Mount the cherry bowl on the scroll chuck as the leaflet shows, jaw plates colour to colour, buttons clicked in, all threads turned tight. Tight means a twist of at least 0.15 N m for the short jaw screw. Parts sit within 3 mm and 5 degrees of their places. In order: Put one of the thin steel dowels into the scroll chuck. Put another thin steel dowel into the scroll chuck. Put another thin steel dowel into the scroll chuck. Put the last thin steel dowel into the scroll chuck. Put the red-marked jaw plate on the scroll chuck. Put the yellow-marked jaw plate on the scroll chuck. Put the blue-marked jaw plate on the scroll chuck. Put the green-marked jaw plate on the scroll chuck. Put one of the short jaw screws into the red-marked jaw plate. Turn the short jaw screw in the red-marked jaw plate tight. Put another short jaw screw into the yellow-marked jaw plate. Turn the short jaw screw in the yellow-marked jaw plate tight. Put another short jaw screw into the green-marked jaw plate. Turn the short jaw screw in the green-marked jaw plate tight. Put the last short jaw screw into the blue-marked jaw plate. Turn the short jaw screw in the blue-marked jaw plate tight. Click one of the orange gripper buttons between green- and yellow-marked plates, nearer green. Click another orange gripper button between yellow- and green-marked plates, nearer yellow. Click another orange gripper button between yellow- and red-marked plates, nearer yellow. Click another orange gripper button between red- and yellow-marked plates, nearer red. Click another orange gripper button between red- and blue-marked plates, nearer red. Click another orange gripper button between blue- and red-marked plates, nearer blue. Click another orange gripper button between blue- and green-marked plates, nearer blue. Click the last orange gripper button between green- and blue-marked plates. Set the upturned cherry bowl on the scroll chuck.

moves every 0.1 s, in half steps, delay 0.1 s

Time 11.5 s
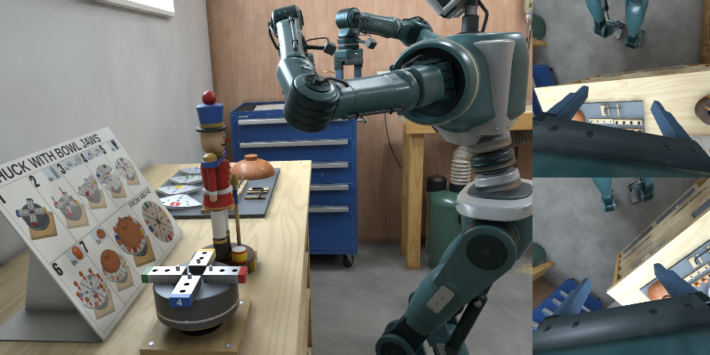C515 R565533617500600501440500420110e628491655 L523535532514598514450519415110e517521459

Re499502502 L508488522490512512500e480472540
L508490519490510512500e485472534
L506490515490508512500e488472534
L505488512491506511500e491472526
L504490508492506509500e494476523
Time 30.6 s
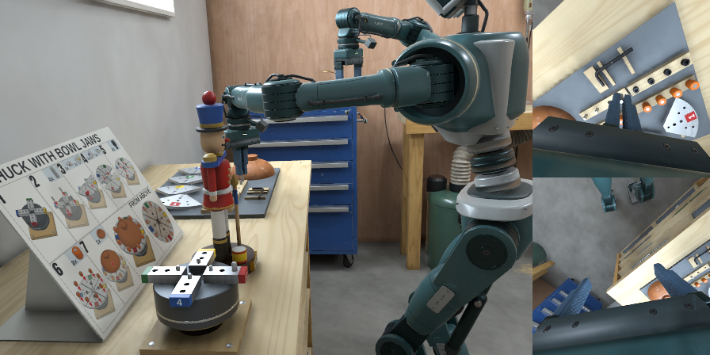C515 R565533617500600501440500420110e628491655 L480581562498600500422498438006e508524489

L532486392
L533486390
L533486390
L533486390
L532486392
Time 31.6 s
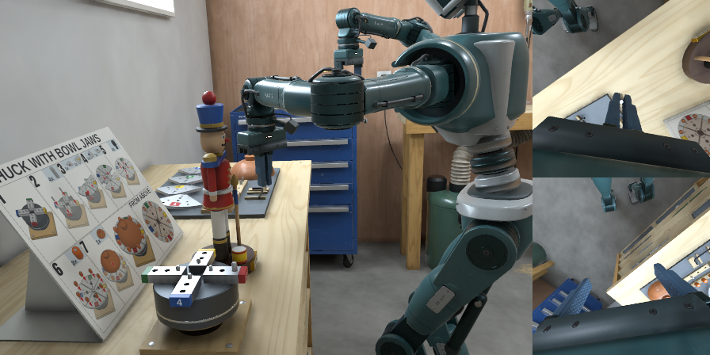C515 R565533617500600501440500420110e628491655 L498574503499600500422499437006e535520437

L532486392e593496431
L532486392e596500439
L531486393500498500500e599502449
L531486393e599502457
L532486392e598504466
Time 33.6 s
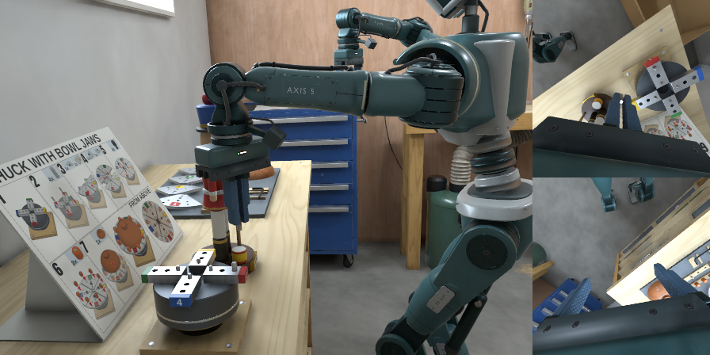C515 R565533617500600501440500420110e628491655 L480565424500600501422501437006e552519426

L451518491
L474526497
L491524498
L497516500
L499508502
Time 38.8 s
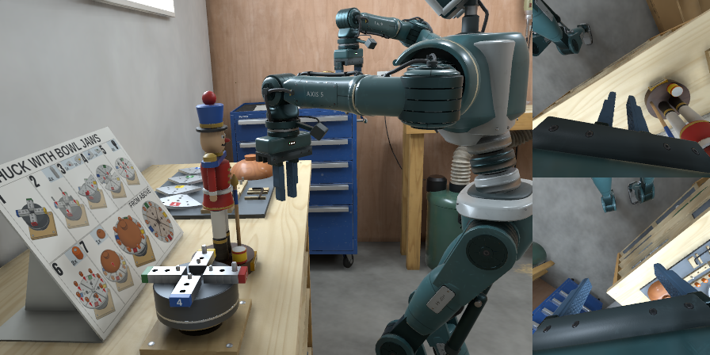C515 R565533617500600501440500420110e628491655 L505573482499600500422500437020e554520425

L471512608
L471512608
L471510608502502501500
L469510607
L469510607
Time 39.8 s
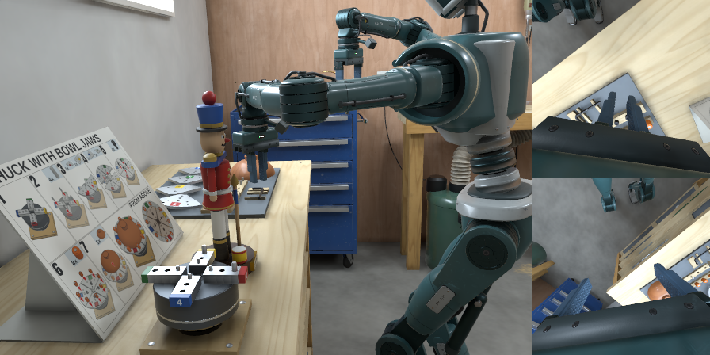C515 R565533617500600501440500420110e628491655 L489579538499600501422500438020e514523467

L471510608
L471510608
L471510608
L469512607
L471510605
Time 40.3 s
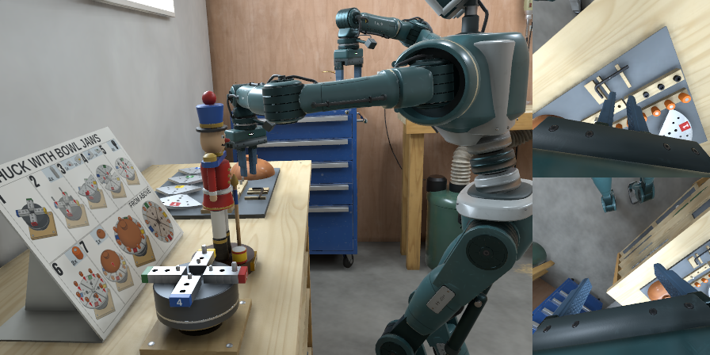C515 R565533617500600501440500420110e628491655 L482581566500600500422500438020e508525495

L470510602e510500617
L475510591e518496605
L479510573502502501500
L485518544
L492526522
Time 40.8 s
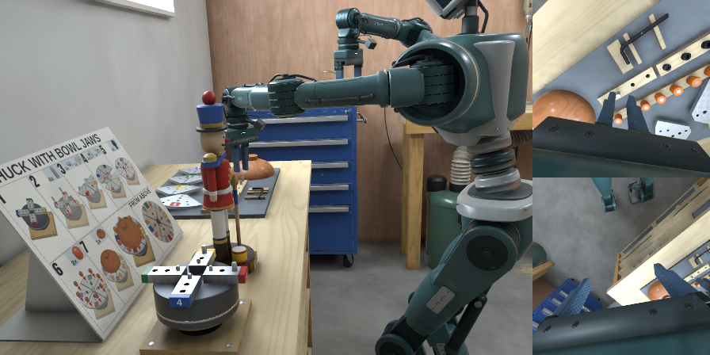C515 R565533617500600501440500420110e628492655 L476585587500600501421500439020e512526521

L496526507
L499516502
L498508499
hold
hold
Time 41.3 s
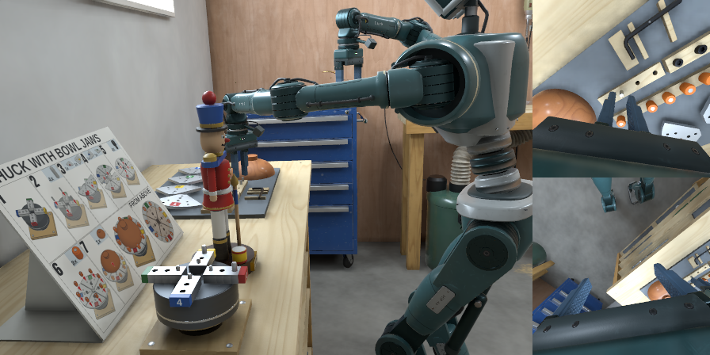C515 R565533617500600501440500420110e628491655 L476588588499600501421500439020e513528522

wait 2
L500510500
L500520500
L500524500
L499522502
L500516500
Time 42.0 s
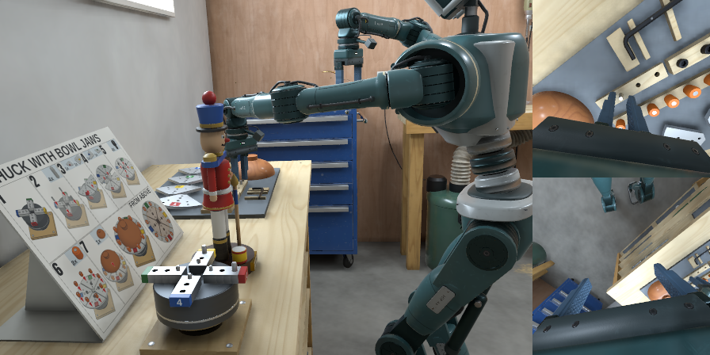C515 R565533617500600501440500420110e628492655 L475593588499600501421500439020e513530523

L500510500
L500504500
hold
hold
L500500500500500500480
hold
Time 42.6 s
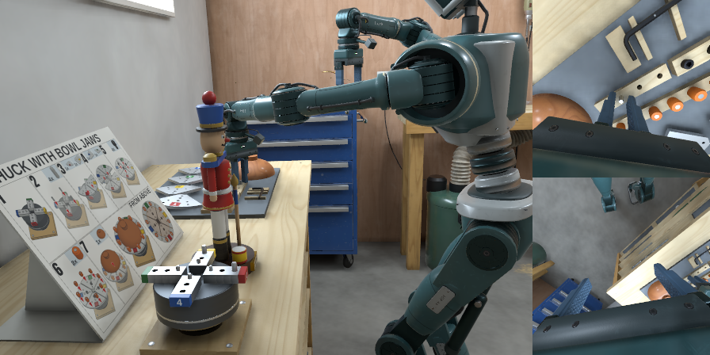C515 R565533617500600501440500420110e628492655 L476594588499600501421500439020e514531523

hold
hold
hold
hold
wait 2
L500484500
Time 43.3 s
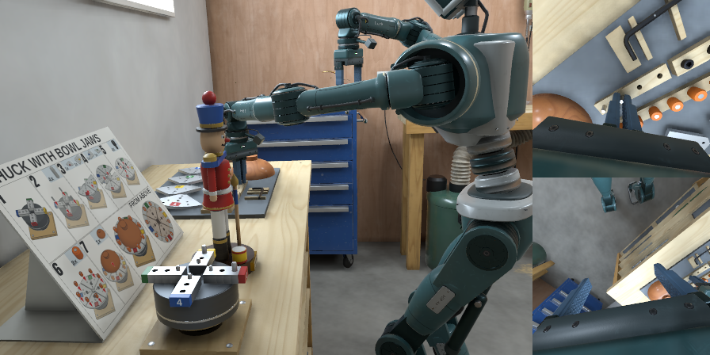C515 R565533617500600501440500420110e628492655 L476594588499600501421500439006e514531523

L500466500
L500452497
L504452493
L509462474
L515476453
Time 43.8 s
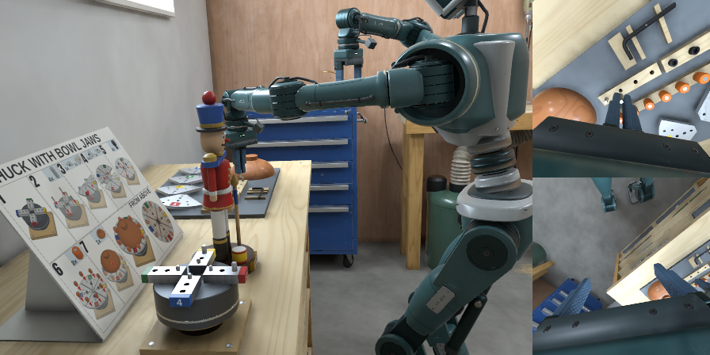C515 R565533617500600501440500420110e628492655 L476584586499600501421500439006e512526519

L525484428e478490410
L531486412e482484392
L535486400e489486387
L536486395
L538486394
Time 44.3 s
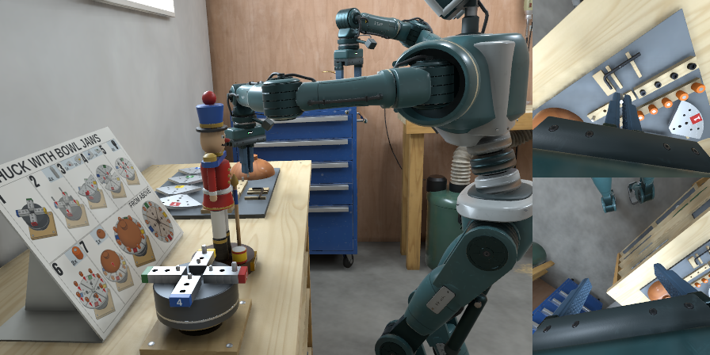C515 R565533617500600501440500420110e628491655 L484580563498600501421500439006e508524491

L538486394
L536486395
L538486394
L538486394
L538486394
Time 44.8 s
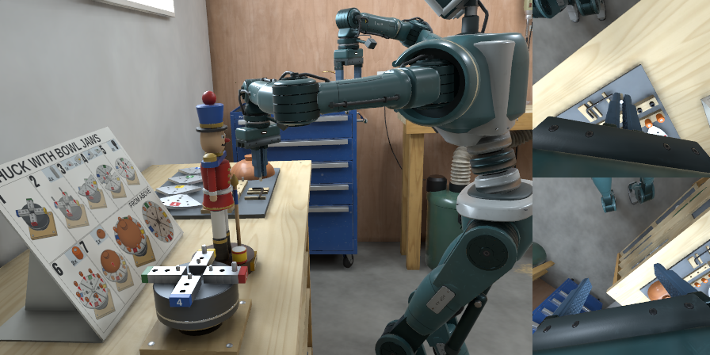C515 R565533617500600501440500420110e628492655 L495576533499600501421500439006e515522463

L536486395
L536486395
L536486395
L538486394
L538486394
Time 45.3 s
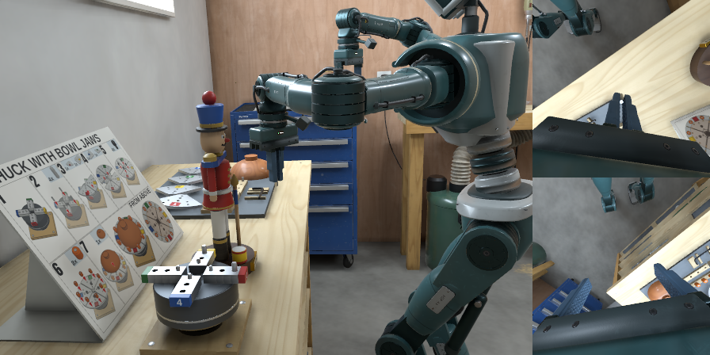C515 R565533617500600501440500420110e628492655 L504573509499600501421500439006e533521439

L536486395
L536486395e602498436
L536486395e605502444
L536484395e610506453
L536484395e613504463
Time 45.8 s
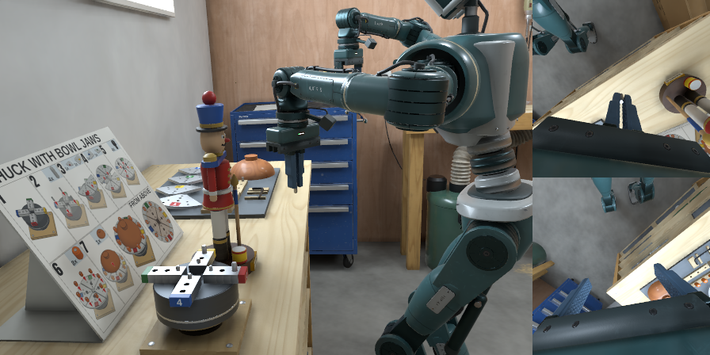C515 R565533617500600501440500420110e628491655 L514569481499600501421500439006e561520422

L538486397e612506473
L537486398e606504484
L532488407498498499500e589504493
L526488423e569504497
L518492443
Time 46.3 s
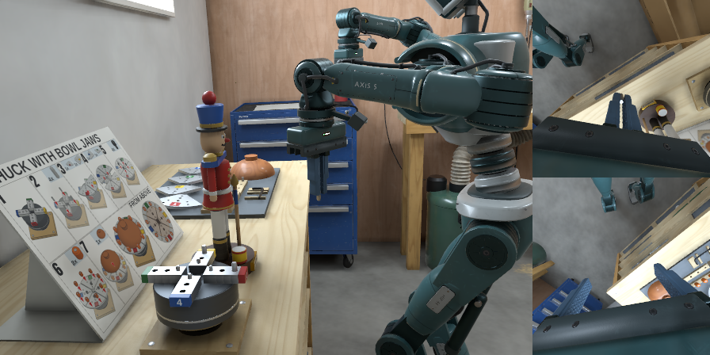C515 R565533617500600501440500420110e628491655 L523565455499600501422500438006e587522418

L513494459
L508498478
hold
L500500500
hold
hold
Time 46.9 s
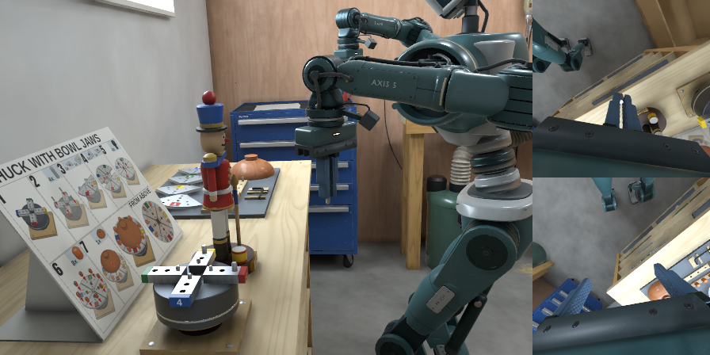C515 R565533617500600501440500420110e628491655 L524565451500600500421500438006e591522419

B498503500
B494509500
B490517499
B486524499
B483529499
B481533499
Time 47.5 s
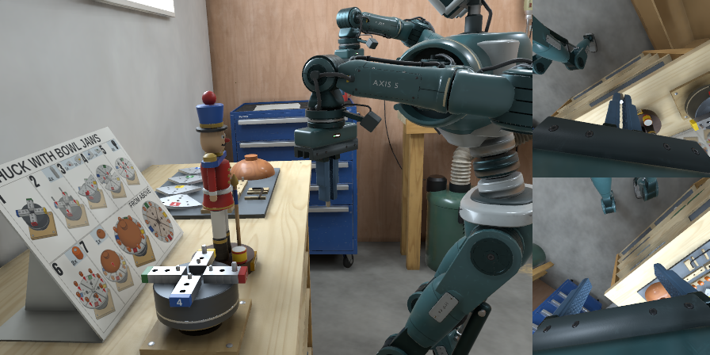C515 R564533606500600501440500420110e627491645 L523565441500600500421500438006e590522408

B479535498
B479536498
B479534498
B481532499
B483528499
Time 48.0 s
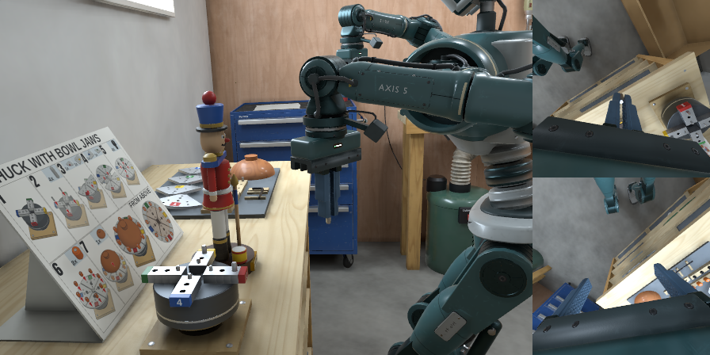C515 R562533586500600501440500420110e626491624 L521565421500600501421500439006e587522387

B486524499
B490518499
B494511500
hold
hold
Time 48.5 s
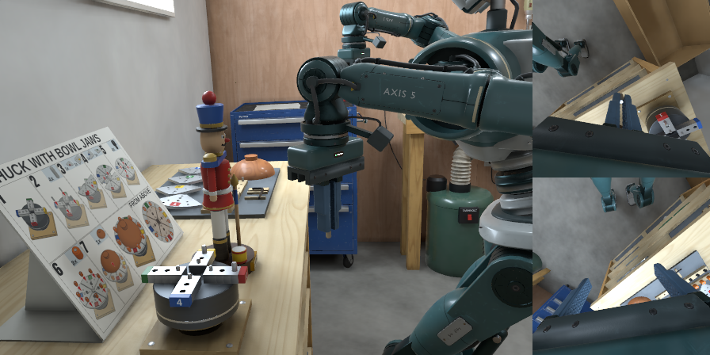C515 R561533576500600501439501420110e625491614 L519565411500600501421500439006e586522378

hold
hold
hold
L483500499
L463500498
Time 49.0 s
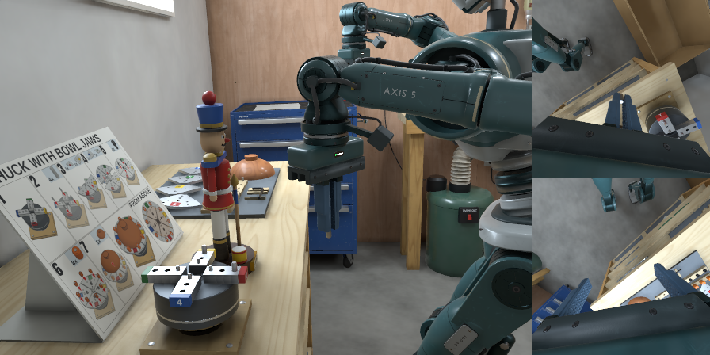C515 R561533577500600501439500420110e625491615 L519565412499600500421500439006e585522378

L436502496
L413502496
L399502495
L393502495e405500515
L393502495e407502522
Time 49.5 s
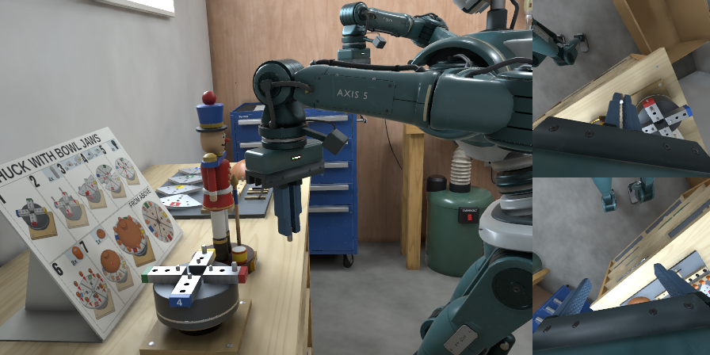C515 R561533577500600501439500420110e625491615 L499565411500600501421501439006e564520380

L391502494e408502528
L391502494
L390502495
L393502495499498502500
L399502495
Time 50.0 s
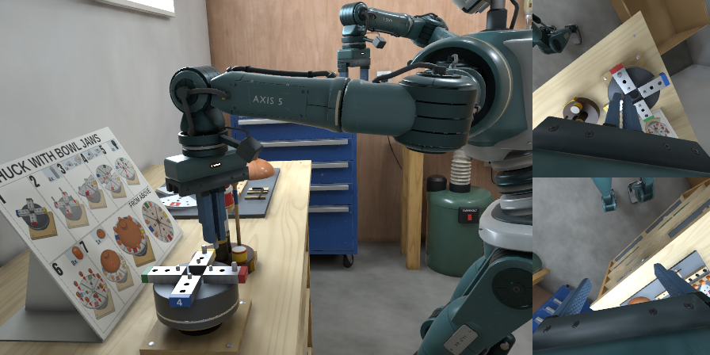C515 R561533577500600501439500420110e625491615 L471566409500600501421501439006e540520390

L414504494
L433508497
L458518497
L481524498
L494522498
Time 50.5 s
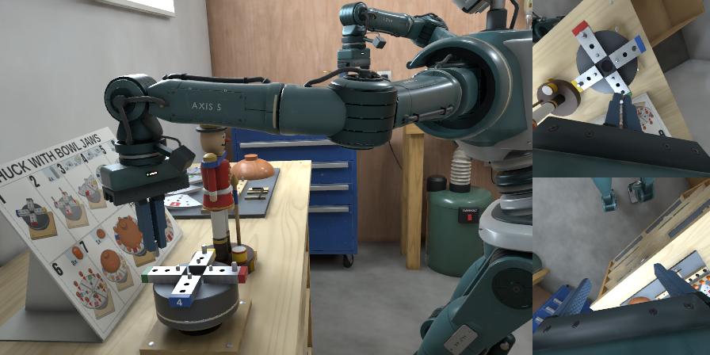C515 R561533577500600501439500420110e625491615 L454569408500600500422500438006e528520399

L498514499
L500506500
L500502500
hold
hold
hold
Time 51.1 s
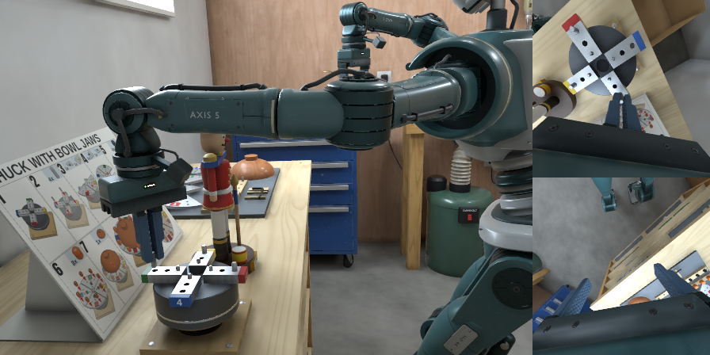C515 R561533577500600501439500420110e625491615 L453571408500600500421500438006e528520399

L500502503
L500504503
L500506503
L500506503
L500508503
L500508500
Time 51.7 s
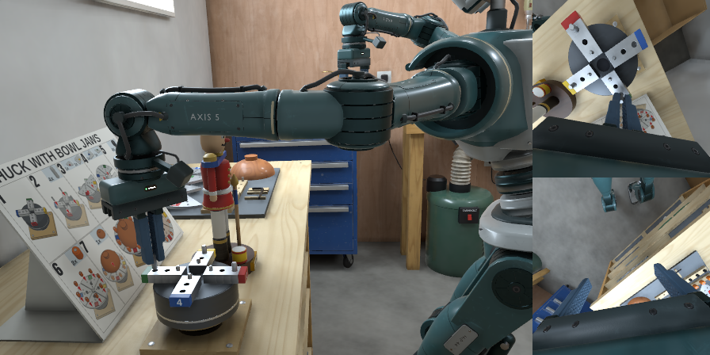C515 R561533577500600501439500420110e625491615 L453573409500600500421500438006e528521399

L500512500
L500514500
L500514500
L500510500
hold
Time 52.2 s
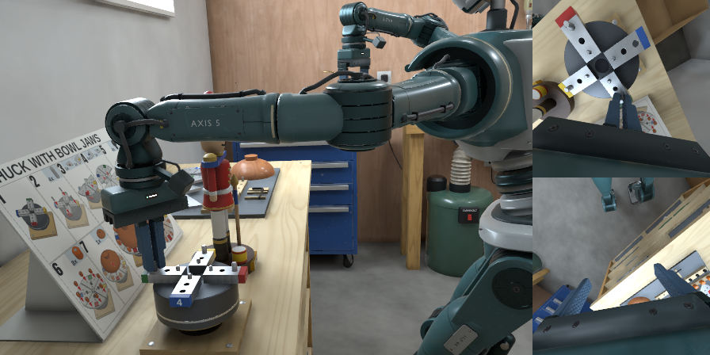C515 R561533577500600501439500420110e625491615 L453575409500600500421500438006e528521399

hold
hold
L500502500500500500510
hold
hold
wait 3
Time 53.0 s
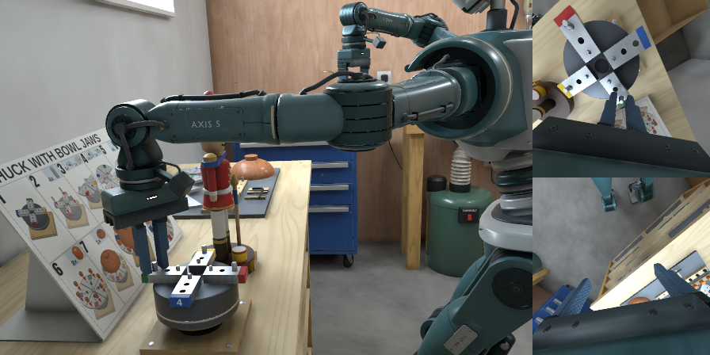C515 R561533577500600501439500420110e625491615 L453576409500600500421500438016e528521399

L500500500
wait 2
L500484500
L503468500500500500504
L516466503
L533474507
L561486514
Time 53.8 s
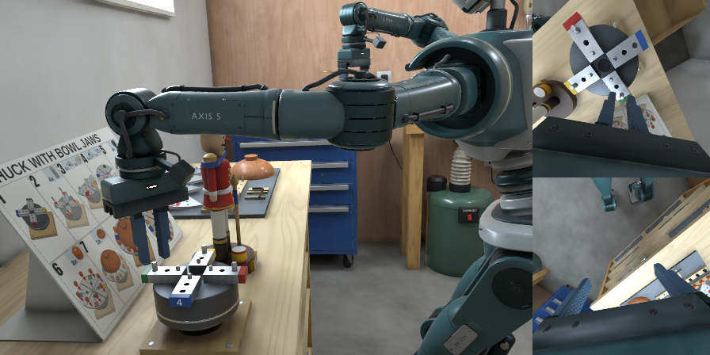C515 R561533577500600501439500420110e625491615 L457570409499600500421500438020e531520397

L584494520
L600498523500498500500e577498447
L608498523e582498453
L609498525e583498459
L609498525e579500466
